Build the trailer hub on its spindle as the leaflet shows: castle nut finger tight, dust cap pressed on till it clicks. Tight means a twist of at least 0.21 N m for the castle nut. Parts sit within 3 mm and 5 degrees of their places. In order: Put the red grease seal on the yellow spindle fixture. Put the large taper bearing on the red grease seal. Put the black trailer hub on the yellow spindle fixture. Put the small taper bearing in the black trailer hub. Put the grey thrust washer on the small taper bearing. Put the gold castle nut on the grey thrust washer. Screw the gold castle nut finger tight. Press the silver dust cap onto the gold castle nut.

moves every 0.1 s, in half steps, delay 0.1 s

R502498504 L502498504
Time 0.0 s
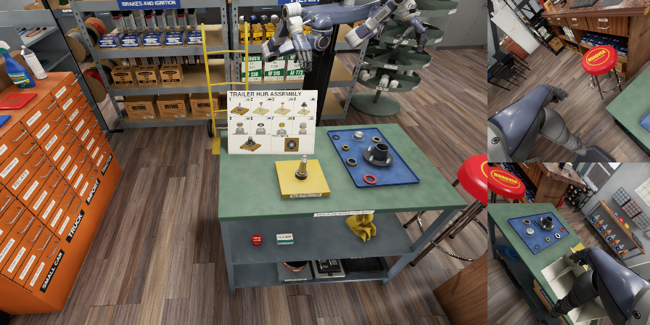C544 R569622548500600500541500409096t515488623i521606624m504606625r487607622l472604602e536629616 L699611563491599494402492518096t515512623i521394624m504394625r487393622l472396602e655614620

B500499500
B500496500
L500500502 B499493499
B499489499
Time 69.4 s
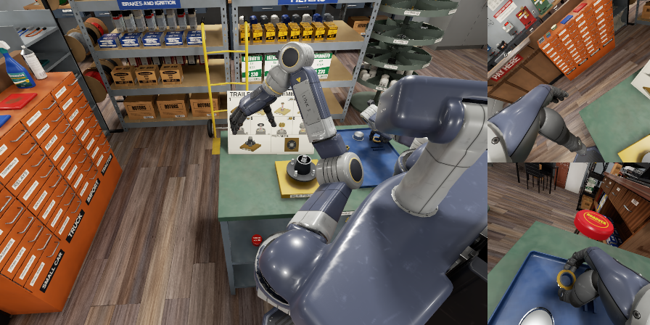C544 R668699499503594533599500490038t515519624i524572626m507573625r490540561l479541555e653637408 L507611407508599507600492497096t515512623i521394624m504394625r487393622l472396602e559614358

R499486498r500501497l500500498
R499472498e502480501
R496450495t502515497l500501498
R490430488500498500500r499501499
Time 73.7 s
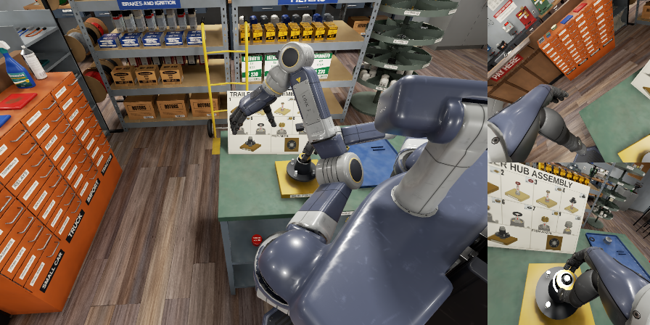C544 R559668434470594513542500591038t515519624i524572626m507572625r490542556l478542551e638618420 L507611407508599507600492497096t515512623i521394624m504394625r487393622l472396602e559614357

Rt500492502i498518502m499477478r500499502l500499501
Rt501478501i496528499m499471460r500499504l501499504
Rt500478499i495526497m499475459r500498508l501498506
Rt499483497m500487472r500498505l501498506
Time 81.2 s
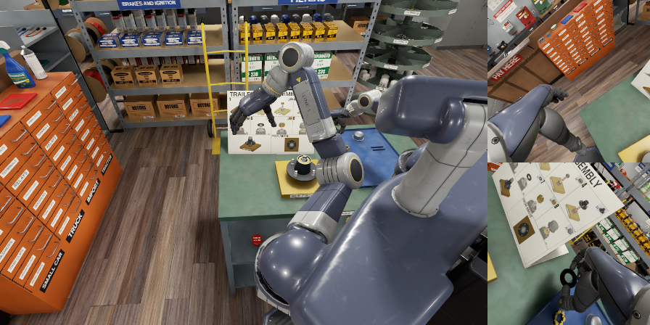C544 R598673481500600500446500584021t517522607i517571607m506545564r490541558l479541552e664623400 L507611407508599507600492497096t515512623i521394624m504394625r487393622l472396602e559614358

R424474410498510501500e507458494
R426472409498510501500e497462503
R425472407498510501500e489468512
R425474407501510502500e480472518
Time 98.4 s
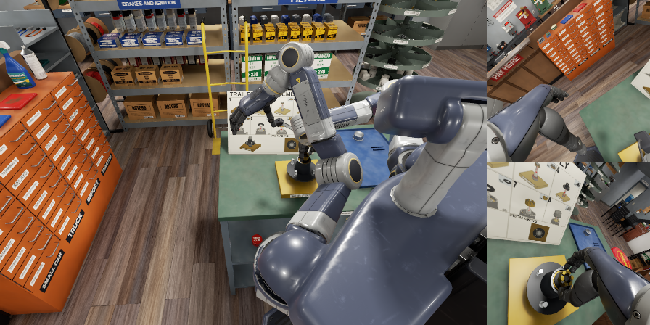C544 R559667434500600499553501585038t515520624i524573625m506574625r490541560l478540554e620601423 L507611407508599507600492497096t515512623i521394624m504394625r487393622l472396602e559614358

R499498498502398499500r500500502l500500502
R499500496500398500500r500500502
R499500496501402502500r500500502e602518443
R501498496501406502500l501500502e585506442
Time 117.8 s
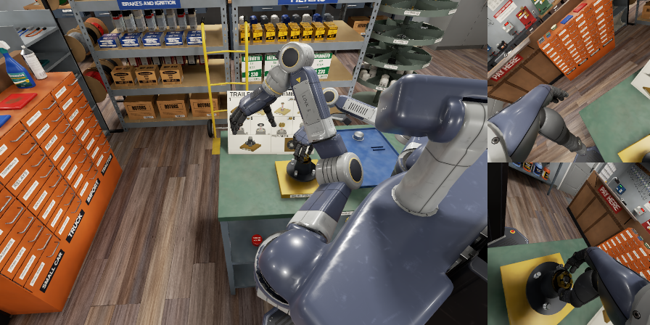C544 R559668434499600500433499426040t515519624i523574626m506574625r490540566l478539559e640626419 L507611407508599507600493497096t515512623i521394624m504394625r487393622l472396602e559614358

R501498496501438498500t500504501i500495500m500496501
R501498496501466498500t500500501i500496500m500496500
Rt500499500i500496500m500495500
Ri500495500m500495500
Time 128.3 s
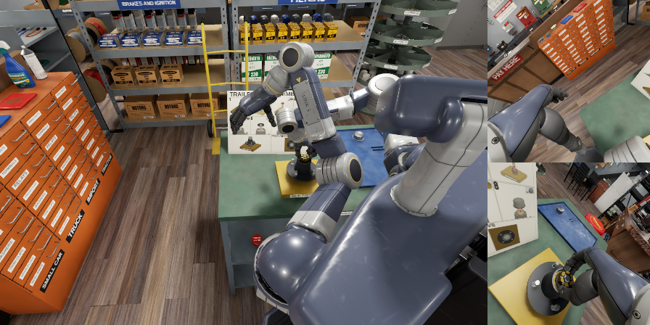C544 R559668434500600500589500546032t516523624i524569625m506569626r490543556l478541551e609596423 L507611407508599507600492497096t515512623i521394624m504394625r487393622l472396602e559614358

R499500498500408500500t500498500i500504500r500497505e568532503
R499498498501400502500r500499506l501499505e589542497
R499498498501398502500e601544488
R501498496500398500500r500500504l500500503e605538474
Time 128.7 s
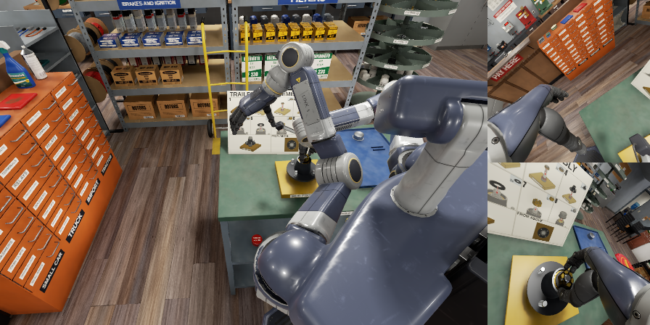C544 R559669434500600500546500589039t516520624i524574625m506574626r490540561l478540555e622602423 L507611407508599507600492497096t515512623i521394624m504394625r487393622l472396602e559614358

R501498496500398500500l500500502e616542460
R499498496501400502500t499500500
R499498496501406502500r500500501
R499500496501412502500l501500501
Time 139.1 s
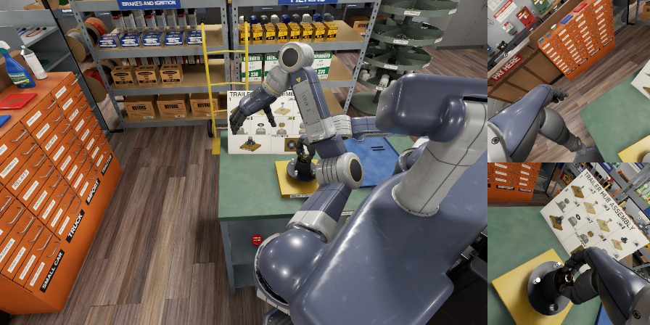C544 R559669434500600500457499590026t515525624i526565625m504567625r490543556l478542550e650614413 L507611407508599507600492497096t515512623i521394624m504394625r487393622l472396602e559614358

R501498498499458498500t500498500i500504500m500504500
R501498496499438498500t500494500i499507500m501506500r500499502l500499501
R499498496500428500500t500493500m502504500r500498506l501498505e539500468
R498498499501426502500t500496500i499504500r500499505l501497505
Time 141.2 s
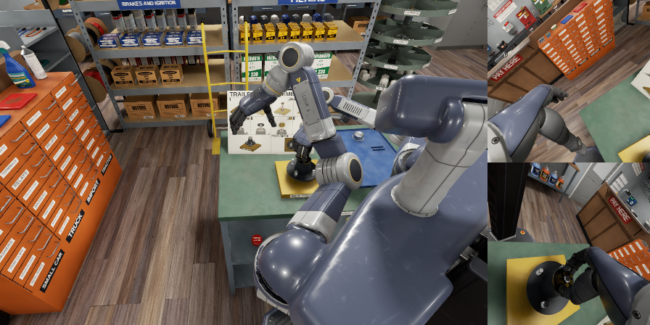C544 R559669434499600500437499422025t515526624i524567625m506566625r490540565l479539558e638629419 L507611407508599507600492497096t515512623i521394624m504394625r487393622l472396602e559614358

R499498496500522500500r500500497
R499498496502542499500i497480493m499481492r500500497l501501498e536500481
R499498496502562499500t505538483l500500498
R499498498500578500500r500500497l500500498e557498465
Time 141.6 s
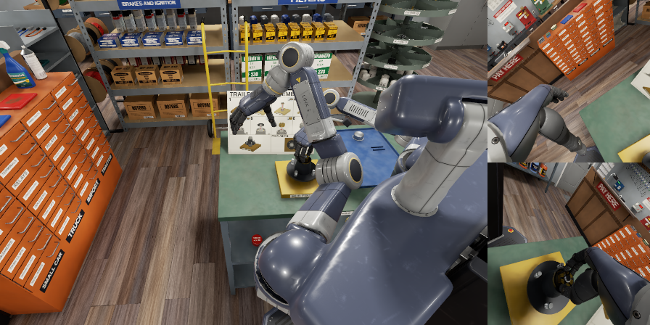C544 R559669434500600500416500446023t515528624i523567625m505566625r490540561l479540555e646629415 L507611407508599507600492497096t515512623i521394624m504394625r487393622l472396602e559614358

R499500498500588500500
R499498498500592500500r500501497l500501498e553474462
R499498498500592500500
R499498498500588500500
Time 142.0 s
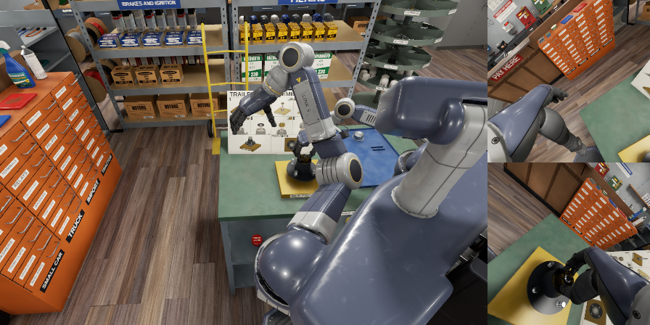C544 R559669434501600500401501511023t513528624i523566625m505566625r490541558l478540553e658624407 L507611407508599507600492497096t515512623i521394624m504394625r487393622l472396602e559614358

R499498498501582502500r500501499l500501498
R499500498500578500500e497498503 Le500500500
R499500498498582501500e476554519
R496498495500586500500t510537483m501484492r500501499e456552536
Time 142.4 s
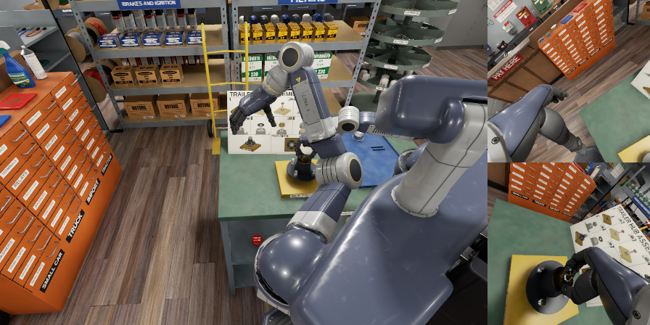C544 R560669435500600500420500560020t510530623i524566625m504563624r490542557l478541551e659620406 L507611407508599507600493497096t515512623i521394624m504394625r487393622l472396602e559614358

R496498495500580500500
R496496495500570500500t516535484i497481493r500501499
R498496494499556498500
R499496496499542498500t520535483e456486529
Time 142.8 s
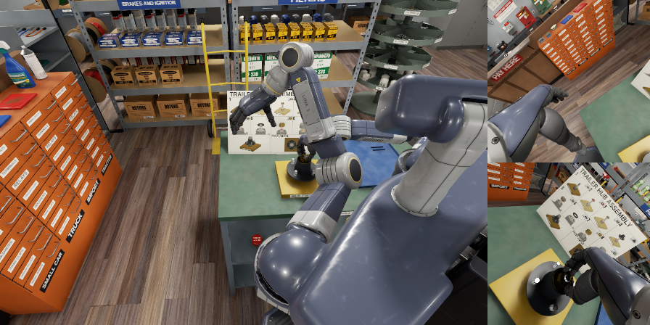C544 R560669435499600500465499594018t504531622i524564625m505563624r490542556l478541551e649626413 L507611407508599507600492497096t515512623i521394624m504394625r487393622l472396602e559614358

R498496494499526498500
Rt522536483m500484492
hold
Rt524536483i496482493m499483492
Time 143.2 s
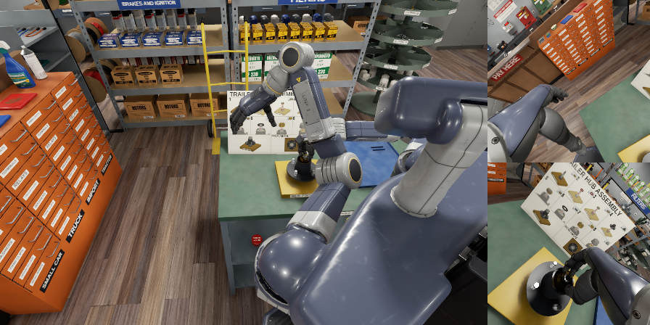C544 R560669435499600501479499598017t504531622i525564625m506564624r490543556l478541551e644625417 L507611407508599507600493497096t515512623i521394624m504394625r487393622l472396602e559614358

R496496495
Rt525536482i495481492
R496496495499506498500
R496496495498522499500
R496496495498538499500
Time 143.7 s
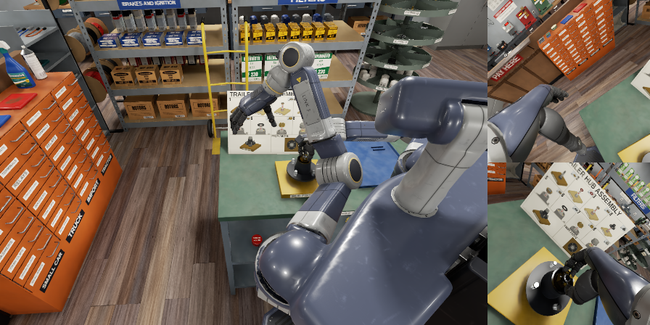C544 R560669435499600501480499598018t506531622i525565625m504563624r490543556l478541551e643624417 L507611407508599507600493497096t515512623i521394624m504394625r487393622l472396602e559614358

R494496495499546498500e445492526
R494496495499546498500e449468525
R496496495500530500500
R496496495
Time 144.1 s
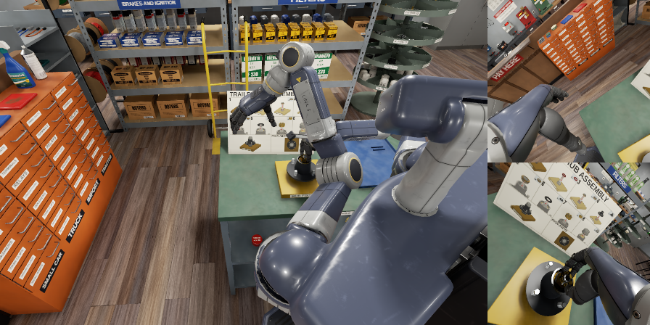C544 R560669435499600501510499599018t504531622i525564625m504563624r490543556l478541551e634621422 L507611407508599507600493497096t515512623i521394624m504394625r487393622l472396602e559615358

R496496495498506499500i496479492
hold
hold
Ri495478491
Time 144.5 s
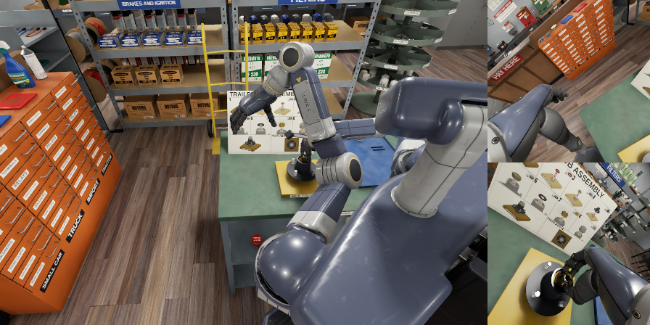C544 R560669435499600501512499599017t504531622i526564625m504563624r490543556l478541551e633621422 L507611407508599507600493497096t515512623i521394624m504394625r487393622l472396602e559614358

Rt517528490i495483494m501488495
Rt508510498i498495498m500496498
Rt500499500i500501500m500501500
Rt501498500i500502500m499502500
Rt502497500i500503500m500502500
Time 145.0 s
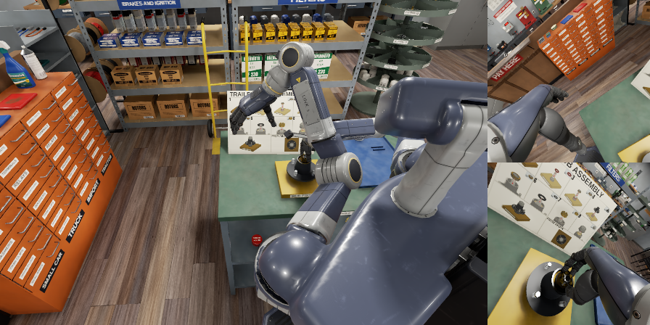C544 R560669435499600501513499599021t502530622i526565625m505565625r490543556l478541551e633621422 L507611407508599507600492497096t515512623i521394624m504394625r487393622l472396602e559614358

Rt502496500i500504500m500503500
Rt507490501i500510500m501509500r500500503l500499503
Rt511490502i498508501m501510500r500499504
Rt510494502i498503501m501505501r500498507l501498506
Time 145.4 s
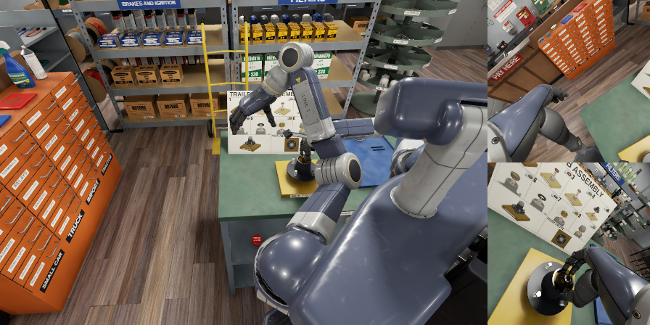C544 R559669434500600500514500599036t507522623i526573625m505572625r490542558l478541552e632621422 L507611407508599507600492498096t515512623i521394624m504394625r487393622l472396602e559615358

Rt505499501m501500500r500499504l501499503
Rt502502500m501498500r500500503
Rr500500502l500500502
Rt501505500i500494499m500496500r500499504l500500504
R499488498m500495500e502484499
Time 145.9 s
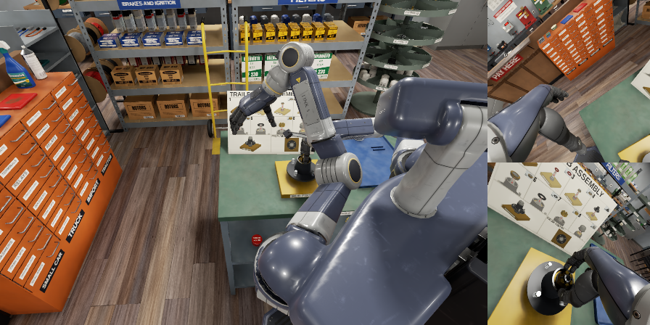C544 R559669434500600500514500599039t515520624i524574626m506574625r490541564l479539557e632621422 L507611407508599507600492497096t515512623i521394624m504394625r487393622l472396602e559615358

R501476498t500504500i500494500e499464498
R507458504500504500500t500504500i500496500m500495500e513440494
R520448513501508502500t500495500i500507500m500506500e522428483
R547458534504516505500t500486500i500517500m500515500e548452472
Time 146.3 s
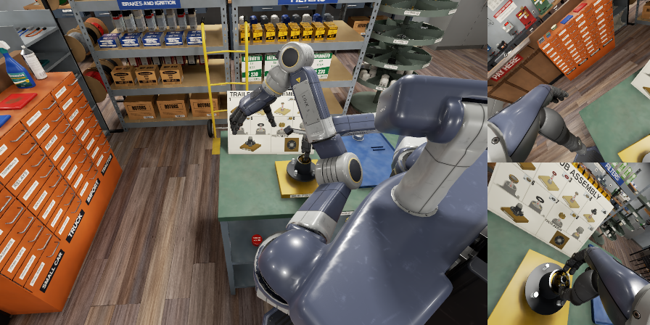C544 R560664435500600500515500599029t515524624i524567625m506569625r490540566l479539560e633613422 L507611407508599507600492497096t515512623i521394624m504394625r487393622l472396602e559614358

R574476554506524507500t500484500i500517500m500516500e571490465
R590496568507528509500e578510459
R594510573507530509500e573522458
R594518573507530509500e563526459
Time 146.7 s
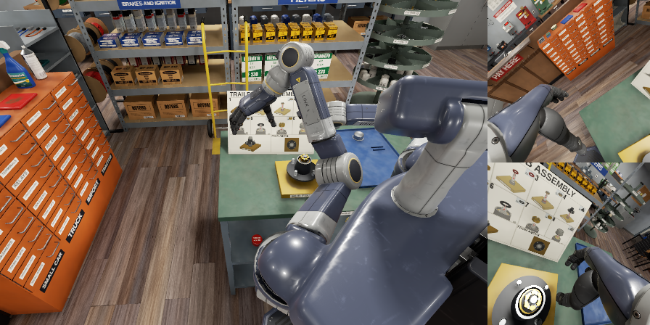C544 R577659449494600505534498594061t515509624i524585625m506585625r490540567l479539560e651609412 L507611407508599507600493497096t515512623i521394624m504394625r487393622l472396602e559614358

R593520571509530508500e555524459
R593522569509532508500e542524465
R593522569509532508500e537528469
R593522571509530508500e530522473
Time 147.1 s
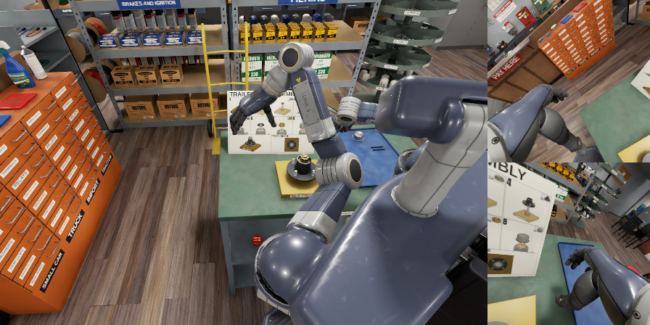C544 R596663464490599511553496585062t515508624i524585625m506585625r490540567l479539560e659613405 L507611407508599507600492497096t515512623i521394624m504394625r487393622l472396602e559614358

R595522570509530508500e521526479
R593522571509532508500e513528488
R591524572509532508500e505524494
R591524571509530508500e497526503
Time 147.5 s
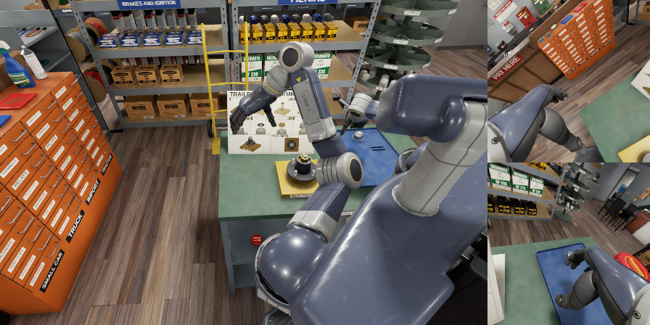C544 R617669481487597519572496570062t515508624i524585625m506585625r490540567l479539560e664619401 L507611407508599507600493497096t515512623i521394624m504394625r487393622l472396602e559614358

R591526570509530508500e493526506
R585532565509528508500e484526517
R575536559507526509500e479530521
R557542546506520507500e477530521
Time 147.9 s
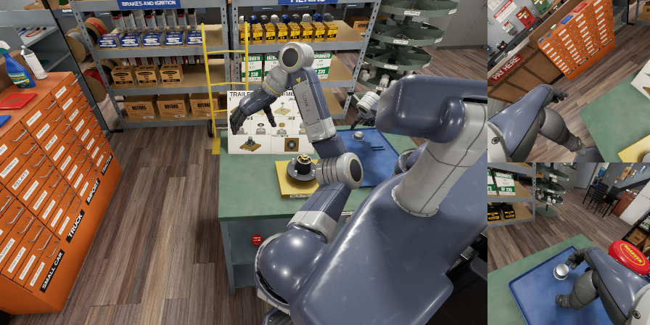C544 R637675497486595527586499551062t515508624i524585625m506585625r490540567l479539560e663624402 L507611407508599507600492497096t515512623i521394624m504394625r487393622l472396602e559614358

R538542531505514503500e480526516
R517534514e485520513
R503524503502502499500e491514507
R498510499
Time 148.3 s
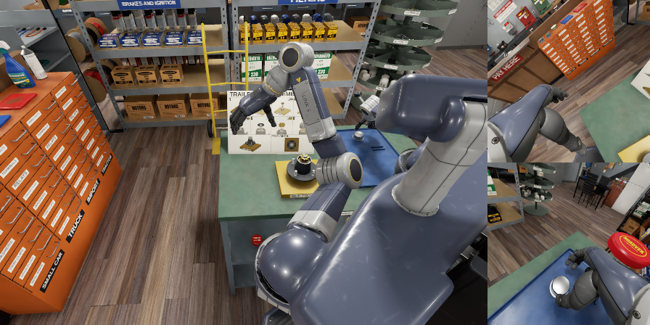C544 R647685505485594531591501542062t515508624i524585625m506585625r490540567l479539560e659630405 L507611407508599507600492497096t515512623i521394624m504394625r487393622l472396602e559614358

hold
hold
hold
hold
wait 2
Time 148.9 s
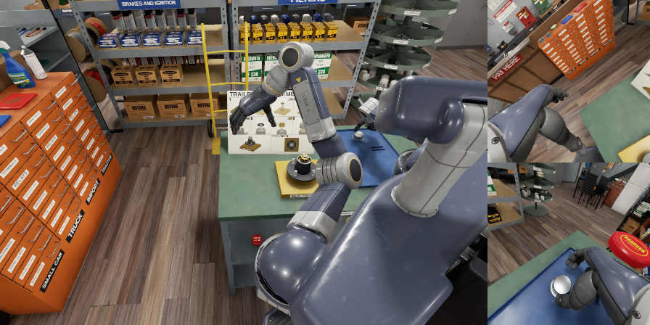C544 R647686506486594531591500541062t515508624i524585625m506585625r490540567l479539560e659630405 L507611407508599507600492497096t515512623i521394624m504394625r487393622l472396602e559614358

R499496496
hold
R499496496
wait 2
R499508498
R499522498
R499532498
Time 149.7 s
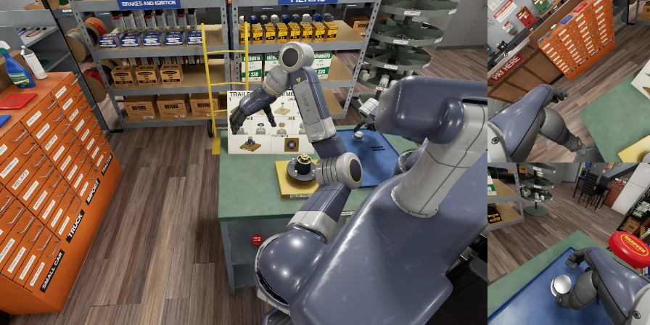C544 R647688505486594531591500541062t515508624i524585625m506585625r490540567l479539560e659631405 L507611407508599507600492497096t515512623i521394624m504394625r487393622l472396602e559614358

R499536498
R499532496
R499526496t500506500i499495500m500496500
R499514496m500495500
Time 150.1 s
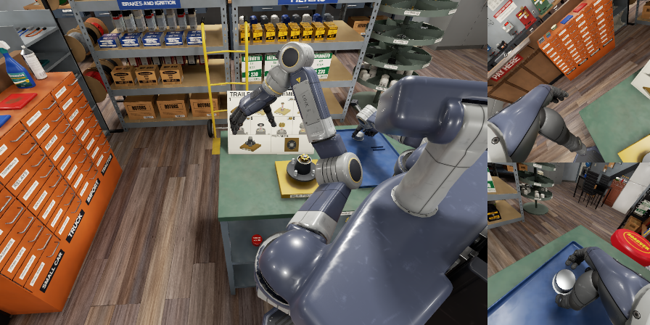C544 R647696506486594531591500541062t515508624i524585625m506585625r490540567l479539560e658635405 L507611407508599507600492497096t515512623i521394624m504394625r487393622l472396602e559614358

Rt500506500i500495500m500495500
Rt500504500i500495500m500495500
R499498498t500504500i500495500m500495500
Rt500504500i500495500m500495500
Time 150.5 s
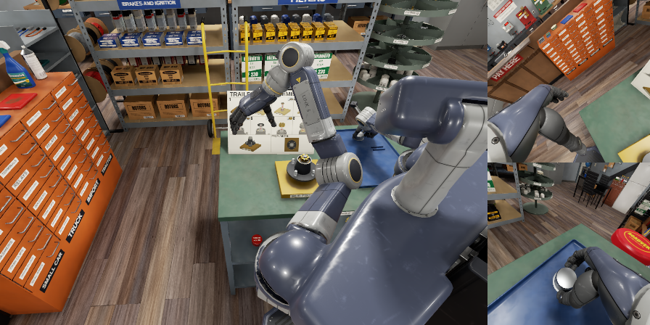C544 R647697505486594531591500541048t515515624i524578625m506578625r490540567l479539560e657636405 L507611407508599507600492497096t515512623i521394624m504394625r487393622l472396602e559614358

Rt500504500i500495500m500495500
Rt500499500i500501500m500495500
Rt500506499i500498499m500498499r500500499l500500499
Rt501515498i499494499m500495498r500500497l500500497
Rt501522496i499490499m500492498l501500497
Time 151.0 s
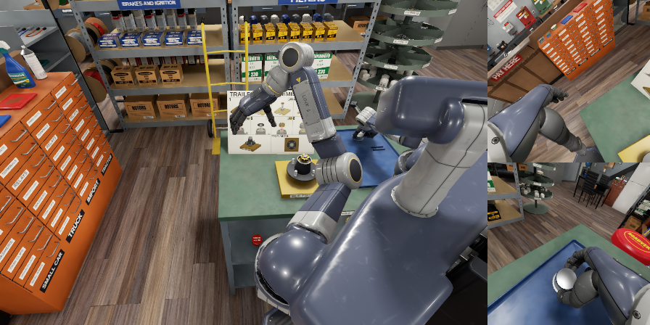C544 R647697506486594531591500541043t515516624i524575625m506574625r490540566l478539559e657636405 L507611407508599507600492497096t515512623i521394624m504394625r487393622l472396602e559614358

Rt501520496m500492498r500500497
Rt501520496i499489498m500490497r500500497l501501498
Rl501500498
Rr500500497l500500498
R499496496r500500497l500500498
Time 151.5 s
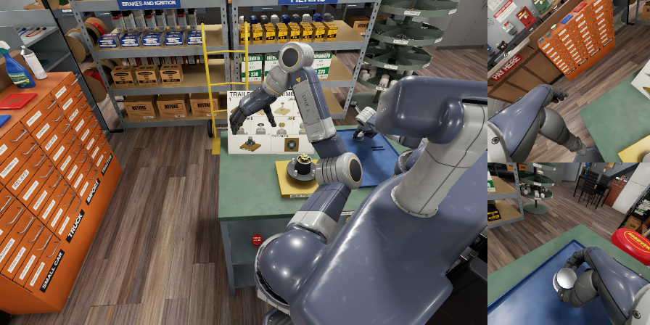C544 R647697506486594531591500541041t515518624i524574625m506574625r491540562l479540556e657636405 L507611407508599507600492497096t515512623i521394624m504394625r487393622l472396602e559614358

R499486496e499488504
R499472496r500501497l500501498
R496452495
R493432490
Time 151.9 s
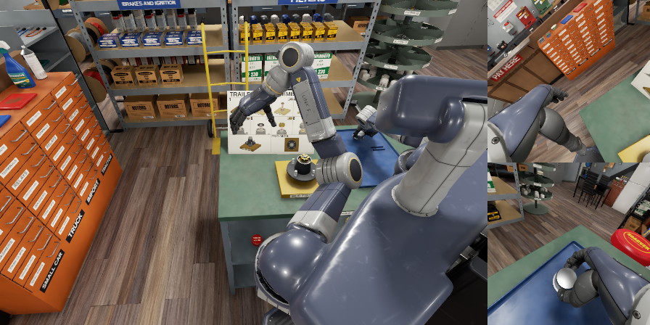C544 R646693505486594531591500541041t515518624i524574625m506574625r491540558l479540553e658633405 L507611407508599507600492497096t515512623i521394624m504394625r487393622l472396602e559614358

R474416474500494500500r499501499l500501498e518460491
R453412459500488500500e523454485
R431424443500484500500e522466481
R416440431500480500500r500502499e518474482
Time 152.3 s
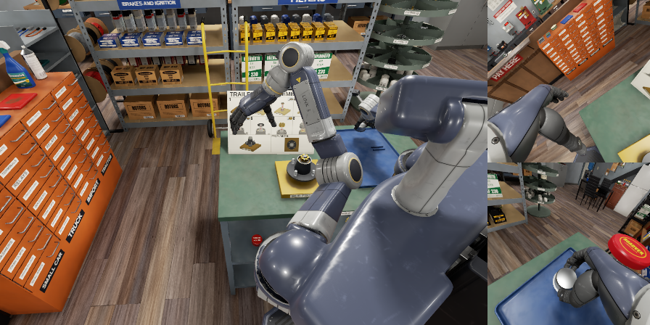C544 R641678501485594531589500545041t515518624i524574625m506574625r490541557l478542551e662626402 L507611407508599507600492497096t515512623i521394624m504394625r487393622l472396602e559614358

R409456424500478500500e516478483
R406468421499478502500e513486486
R404474419499476502500e505488494
R404478419498476501500e499490502
